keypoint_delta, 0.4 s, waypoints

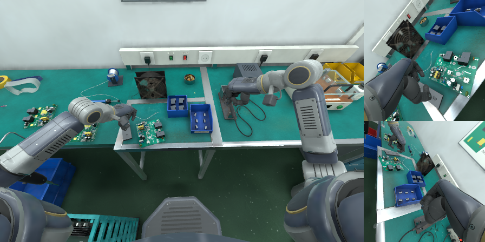R 185 411 378, -11 99 8, -78 -14 61, 0, tips 21 44 80, 17 46 124, 6 43 74, -10 40 66, -22 39 60. L -235 539 372, 0 100 -1, -35 -1 -94, 14, tips 17 -25 107, 18 -64 108, 6 -44 74, -10 -40 66, -22 -40 59. Base. Head -2 54. Camera 604, 0 81 58, 100 0 0

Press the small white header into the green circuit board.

R500500500t500500500i499502500m500500500r500500501l500500501 L466503521514501504486500499t501495499i500500499m500500500r500500500l500500500 B500500500
